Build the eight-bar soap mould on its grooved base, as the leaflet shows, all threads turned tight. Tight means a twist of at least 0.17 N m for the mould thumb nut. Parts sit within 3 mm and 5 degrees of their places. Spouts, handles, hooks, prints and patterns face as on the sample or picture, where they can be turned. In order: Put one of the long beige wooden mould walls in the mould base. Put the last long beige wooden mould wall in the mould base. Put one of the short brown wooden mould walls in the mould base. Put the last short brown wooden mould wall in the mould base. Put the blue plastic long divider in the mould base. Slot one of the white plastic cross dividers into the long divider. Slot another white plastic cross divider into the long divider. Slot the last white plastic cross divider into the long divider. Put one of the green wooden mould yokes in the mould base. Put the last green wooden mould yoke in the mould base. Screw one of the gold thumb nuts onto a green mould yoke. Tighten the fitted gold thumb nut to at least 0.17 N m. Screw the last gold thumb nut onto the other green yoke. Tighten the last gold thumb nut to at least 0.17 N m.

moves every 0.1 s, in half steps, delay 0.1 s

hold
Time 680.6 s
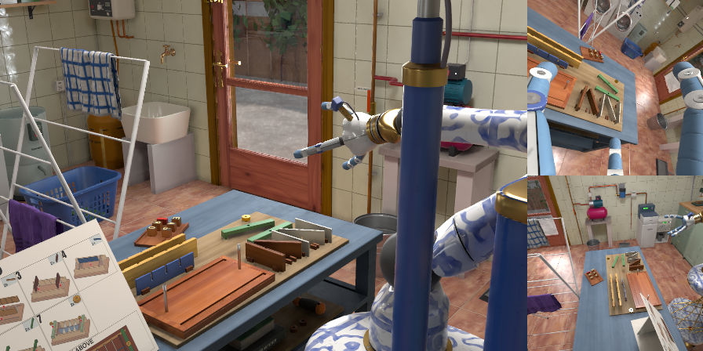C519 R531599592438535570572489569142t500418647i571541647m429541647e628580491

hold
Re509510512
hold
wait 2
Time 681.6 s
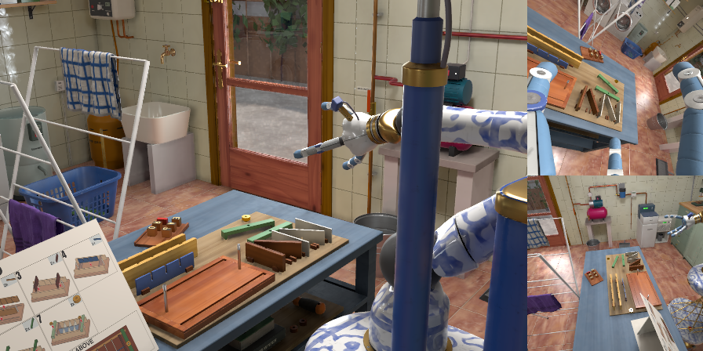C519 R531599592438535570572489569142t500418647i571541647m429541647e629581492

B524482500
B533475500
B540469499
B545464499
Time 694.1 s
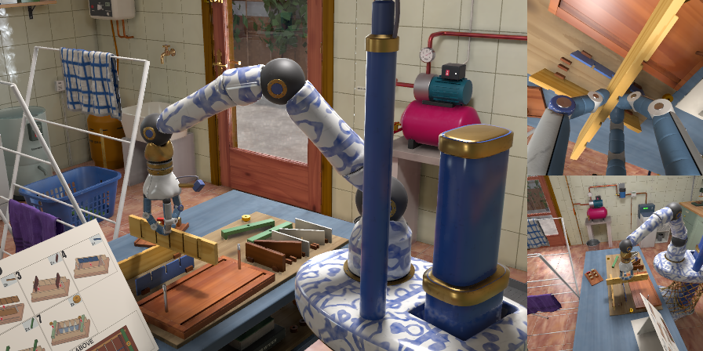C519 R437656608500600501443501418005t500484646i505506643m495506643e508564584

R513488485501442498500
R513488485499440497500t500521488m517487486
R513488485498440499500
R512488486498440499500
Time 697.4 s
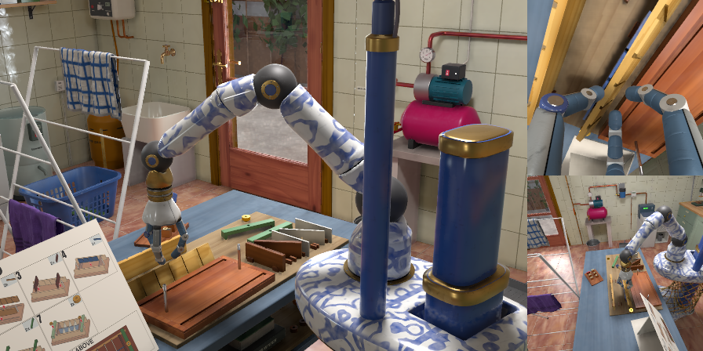C519 R435673607499600500577500437031t500476647i520512646m480512646e504569595

hold
R500506500
R500514500
R501520498499498502500
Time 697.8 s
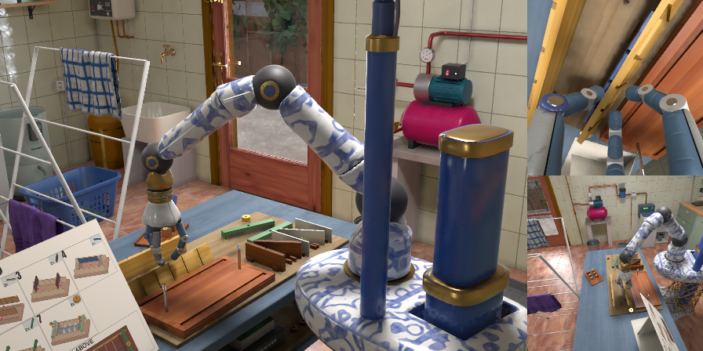C519 R435674608499600500577501436031t500476647i520512646m480512646e504569596

R501522498
R503518499
R501514498
R504508497
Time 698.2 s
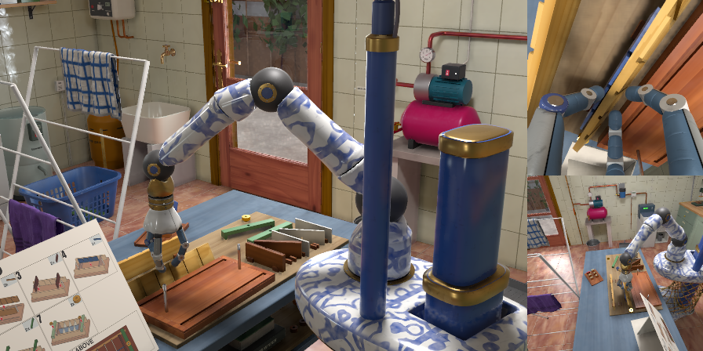C519 R435679607498600499578501437031t500476647i520512646m480512646e503571596

R505502496
R506498497
R507496495
R507496495
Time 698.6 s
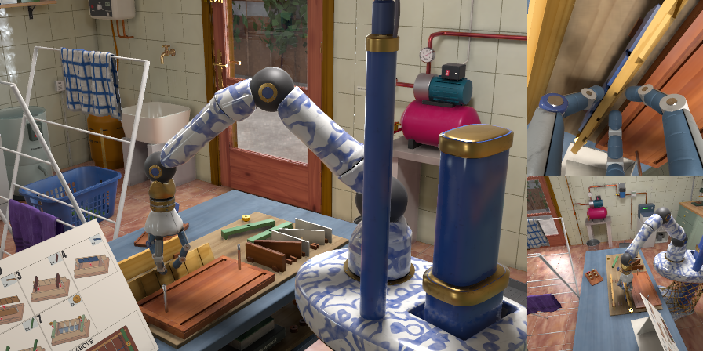C519 R436679607498600499578501437031t500476647i520512646m480512646e503570596

R506496494
R506496494
R506496494
R507498495
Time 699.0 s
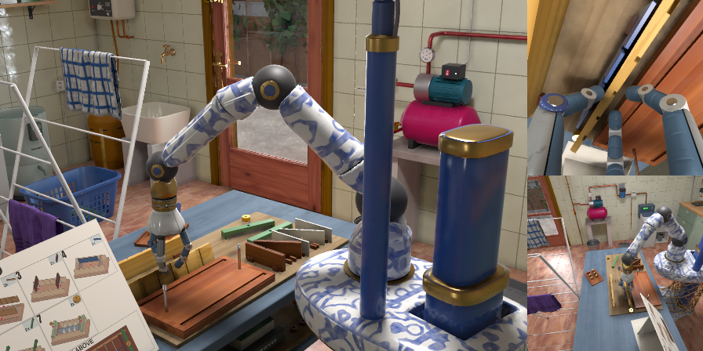C519 R437678605498600499578501437031t500476647i520512646m480512646e504569596

R507498495
R507498495
R507500495
R505502496
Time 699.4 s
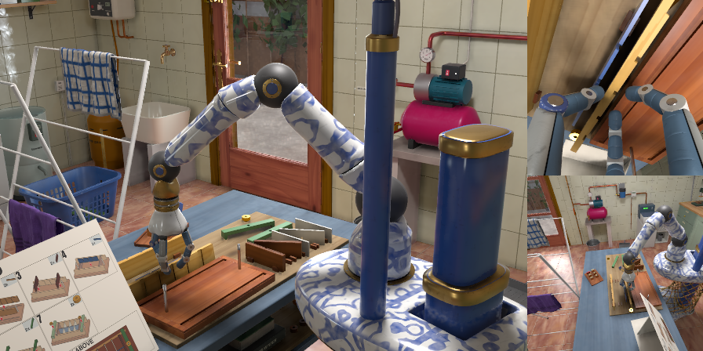C519 R439678604498600499578501437031t500476647i520512646m480512646e505568595

R505502496
hold
hold
hold
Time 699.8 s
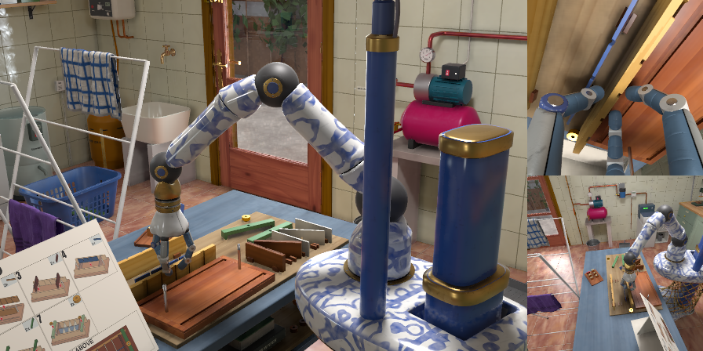C519 R439679603498600499578501437031t500476647i520512646m480512646e505568595

hold
hold
Rt500501500
R500504500t500502499i498499499m502499499
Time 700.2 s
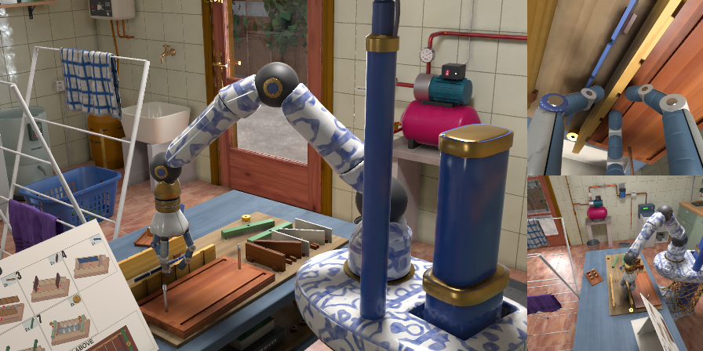C519 R439679604498600499578501437031t500476647i520512646m480512646e505568595

R502508501t500507498i493496497m507495497
R503510499t500502499i499499499m502499499
R501510498t500506498i494496497m506496497
R500506500t500502501i500500502m500500502
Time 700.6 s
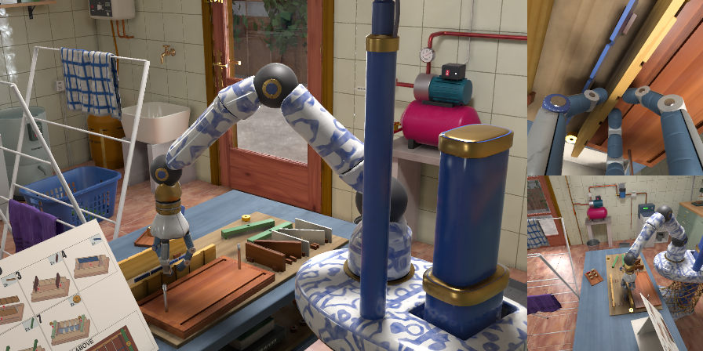C519 R440680603498600499578501437022t500480645i516510645m484509645e505568595

R499502502t500506501i495497502m505497502
R499498502t500502499i497498499m503498499
Rt500512493i485491490m516491490
Rt500520487i476486480m524485480
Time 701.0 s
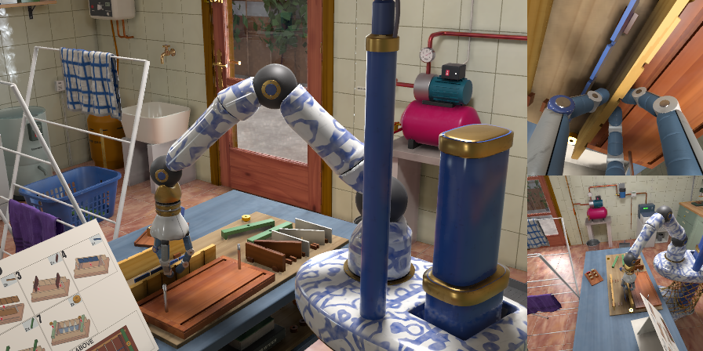C519 R439681604498600499578501437015t500483646i513508645m487508645e504569595

Rt500521487i478486482m522486482
Rt500523487i480485485m516486487
Rt500518491i486488491m508489494
Rt500515493i489489493m509490494
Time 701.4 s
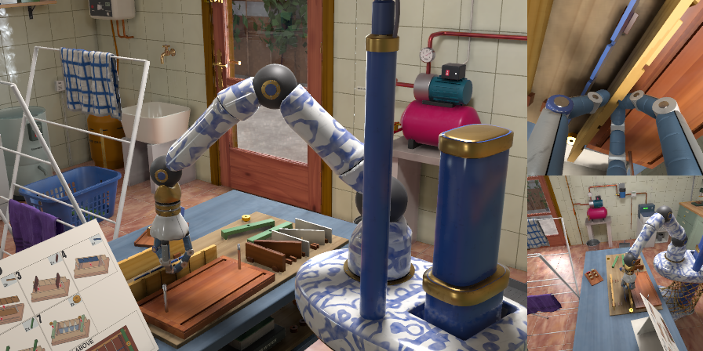C519 R439681604498600499578501437006t500485644i507507642m496507641e504569595

R500494500m509490492
R500486500t500516492m510490492
R500476500
R500470500e510490490
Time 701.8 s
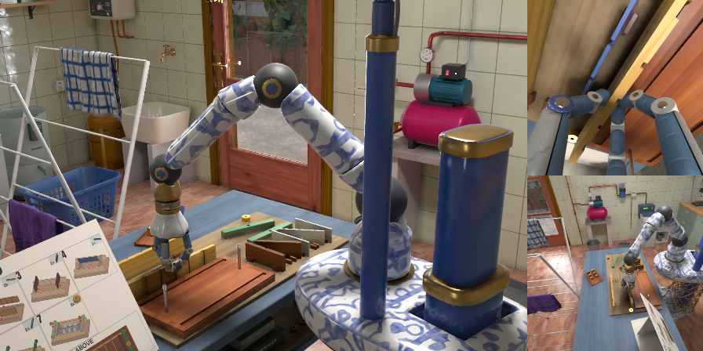C519 R439679604498600499578501437006t500484645i508506643m496507641e505568595

R500474500t500517491i489489491m510489491e508492491
R500480500t500518489i487488489m512488489
Rt500521488i484486487m515487487
Rt500523486i482485485m517485484
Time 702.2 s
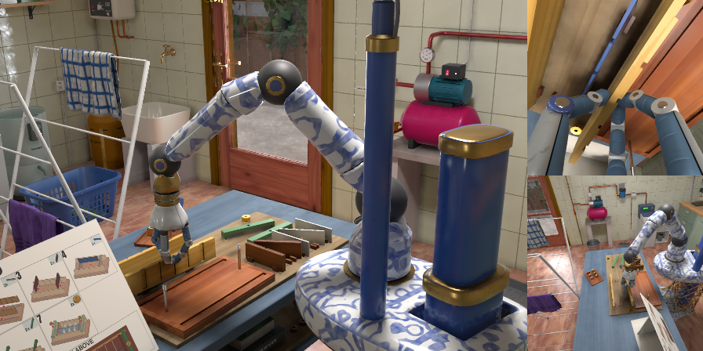C519 R439674604498600499578501437006t500484645i508506643m496507641e507566594

Rm517485483
Ri482484484m516486485
R502498501501500498500
R504492497
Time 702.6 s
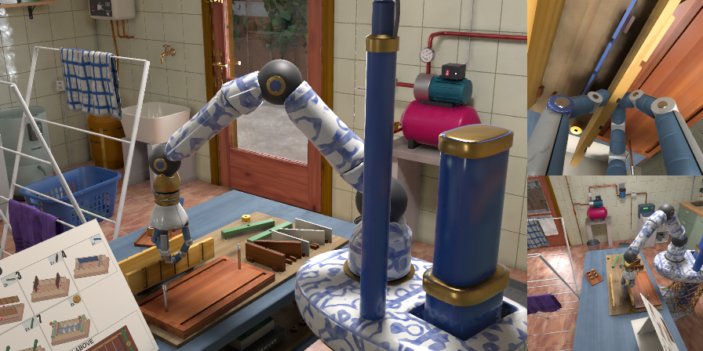C519 R439674604498600499578501437006t500485645i508506643m497507641e507566594

R508488493503500499500
R517482486504500500500
R523480483506500501500
R527484481506500501500
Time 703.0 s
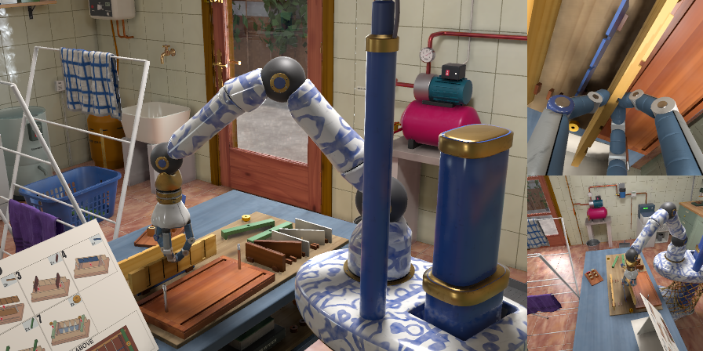C519 R442672602498600502578502437006t500485645i508506643m497507641e509564592

R527492481506500501500
R520504484504500500500
R513512489503500499500
R507516495
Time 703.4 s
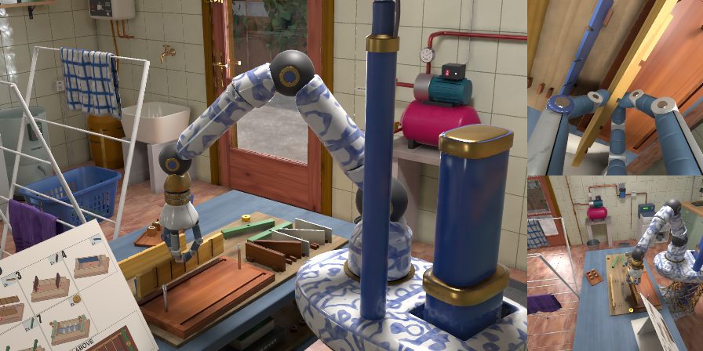C519 R447671598498600505578505437006t500485645i508506643m497507641e513560588

R503514499
R501508498i483484485
R500504500
hold
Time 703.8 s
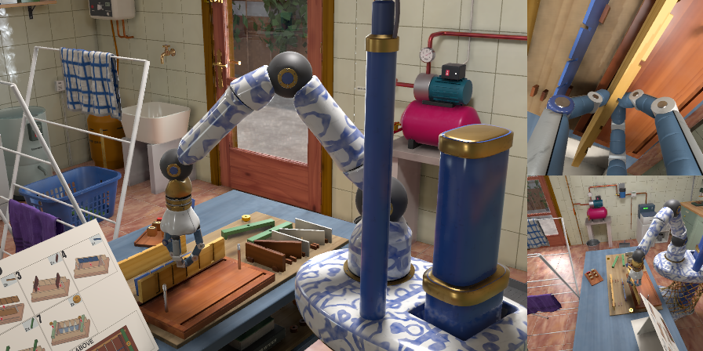C519 R447674598498600506578505437006t500485645i508506643m497507641e512561588

hold
hold
R500500500502502501500
R500504500502504501500
R500506500501506498500
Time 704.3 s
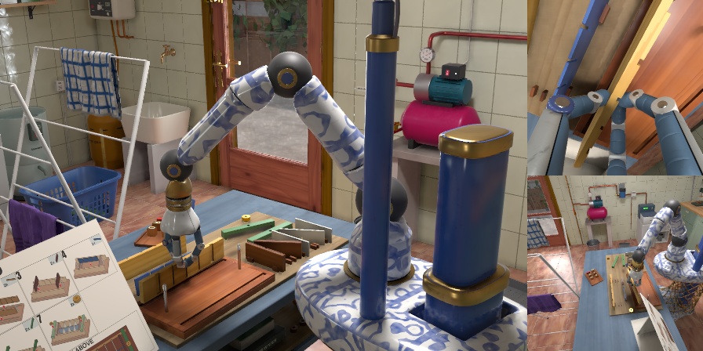C519 R447674598498600506577506437006t500485645i508506643m497507641e512561588

R500508500501506498500
R500508500
R500506500
R500506500
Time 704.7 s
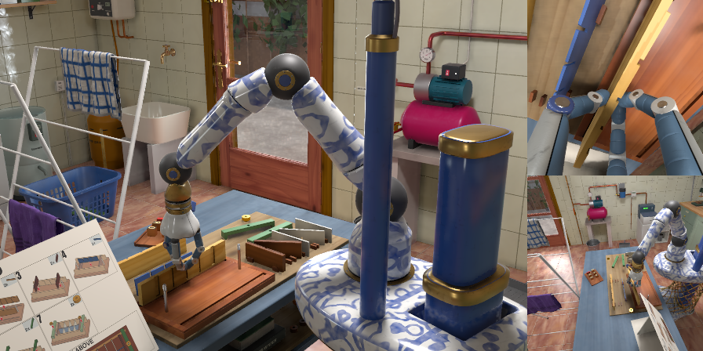C519 R447676598498600507575506434006t500485645i508506643m497507641e511562587

R500508500t499524485i483484485
R500510500
R502512501
R500500500
hold
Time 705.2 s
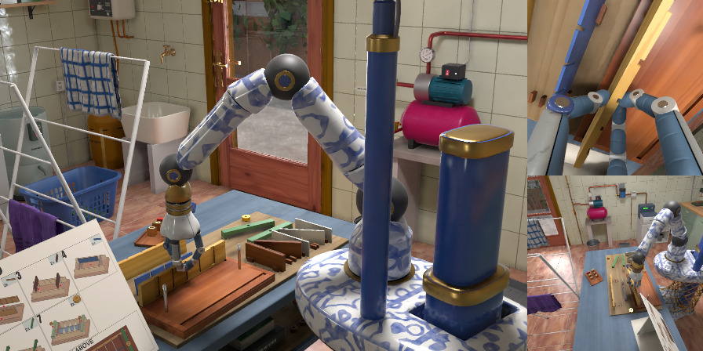C519 R447676598498600507575506434006t500485645i509506643m498507640e510562587

R500500500
hold
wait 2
R502498501500502500500
R502496501
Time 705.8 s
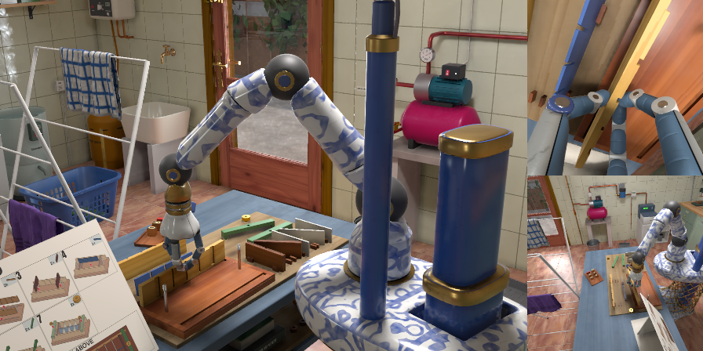C519 R447676598498600507575506434006t500485645i509506643m498507640e510562587

R500494500500504500500
R500492500500506500500
hold
hold
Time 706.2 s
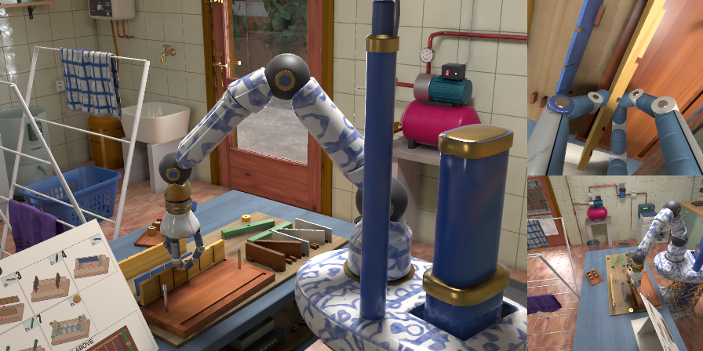C519 R447675598499600507573506432006t500485645i509506643m499507640e511562587

hold
R500500500502502501500
R499500497502504501500
R499500497504506500500
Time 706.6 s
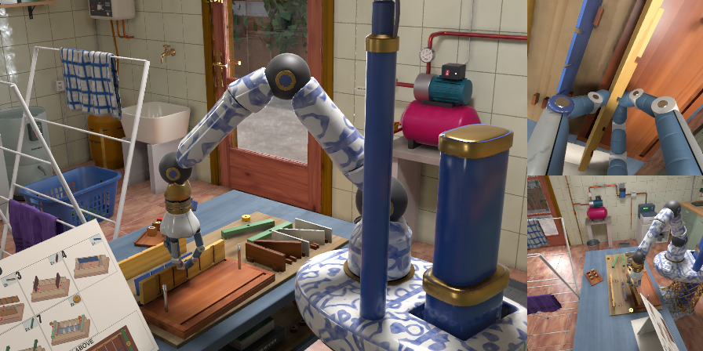C519 R447675598499600508572506431006t500485645i509505643m499507640e511562587

R498502499504506500500
R498504499503504499500
R500506500
R502506501
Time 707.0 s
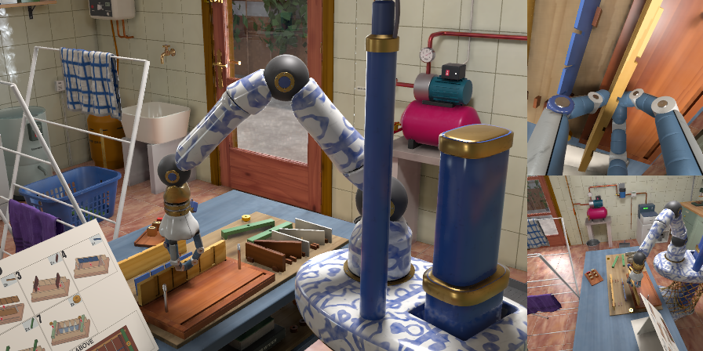C519 R447676598499600510569508428006t500485645i509505643m499507640e510562586

R502506501
R500506500
R500506500
hold
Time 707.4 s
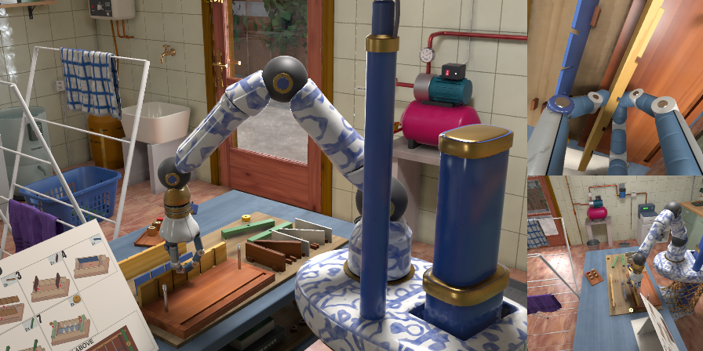C519 R447678598499600510569508428006t500485645i509505643m499507640e509563586

hold
Rt500512494i491491494m507492494
Rt500501500i499500500m501500500
Rt500499500i501500500m499500500
Rt500499500i501501500m499501500
Rt500498499i501500499m498501499
Ri501500500m498501500
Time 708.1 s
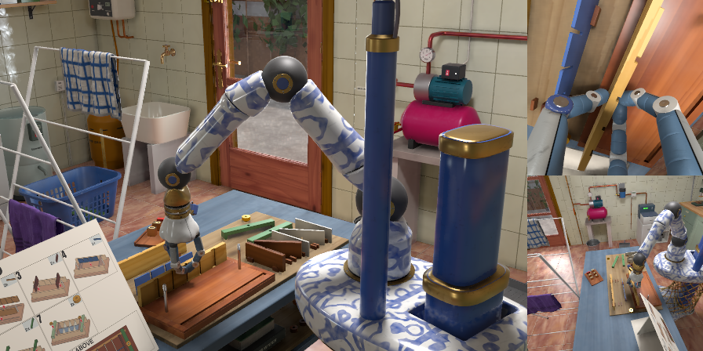C519 R447678598499600510569508428010t500483645i511507644m497509640e509563586

Ri501500500
R500500500
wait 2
Rt500495501i506503501m491503502
Rt500494501i508505502m487503504
Rt500494502i508505503m485503505
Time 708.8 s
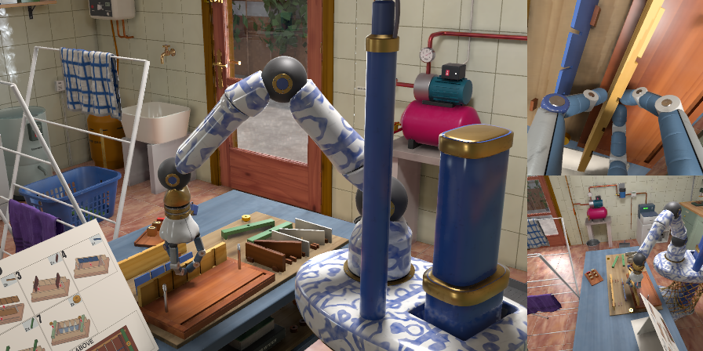C519 R447678598499600510569508428018t500479645i514508644m492510641e509563586

Rt500496501i506504502m489502504
Ri504502501m493501503
Rm496501501
hold
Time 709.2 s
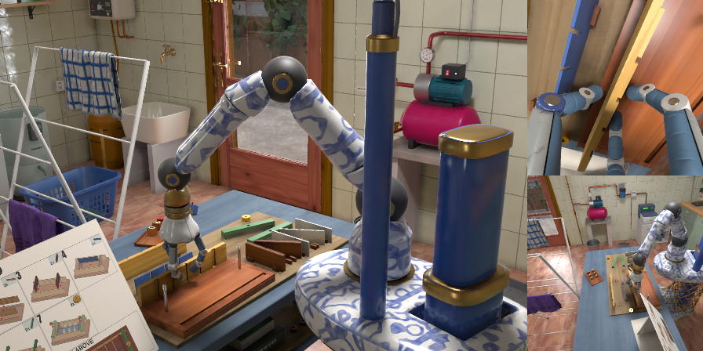C519 R447678598499600510569508428035t500474646i522513646m479513646e509563586

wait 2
R500496500
R500492500
R500482500
R500472500t500502500i498499500m501499500
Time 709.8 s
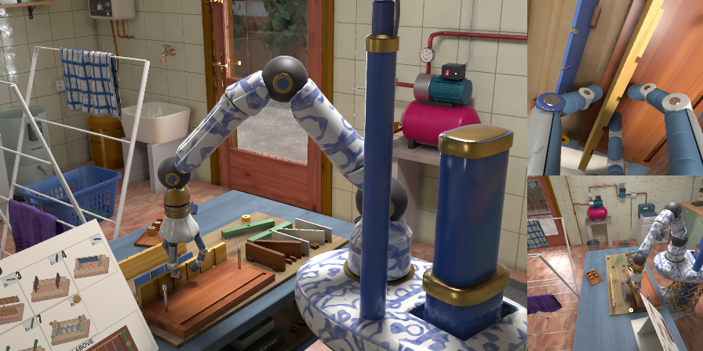C519 R447677598499600510569508428036t500474646i522513646m478513646e509563586

R498460503t500504499i494497498m505497498
R493454508496500503500t500501500i499499500m501499500
R481456517493498505500t500505499i494496498m506496498
R468464528489496508500t500511496i487492494m513492494
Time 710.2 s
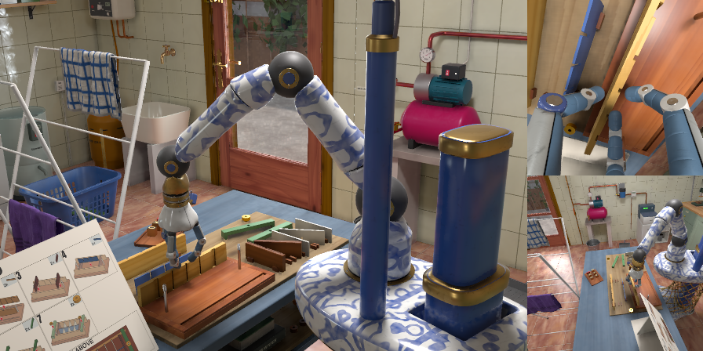C519 R446670598498600509569508428030t500477646i519511645m480512645e513560586

R452478544482496511500t500501500i498499500m501499500
R442492555479494513500t500495502i505503503m495503503
R429506566474492518500
R425514568473492519500i506504502m495503502e464552576
